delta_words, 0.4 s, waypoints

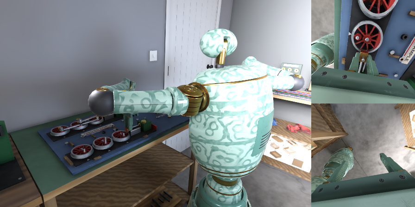R 623 376 1293, 0 100 3, 88 -1 48, 98. L -134 444 885, 0 100 0, -70 0 72, 21. Base. Camera 508, 0 33 94, 100 -1 0

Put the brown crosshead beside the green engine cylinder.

R away 1 L right 2 down 4 away 2 tipaway 1 close 21 B500500500
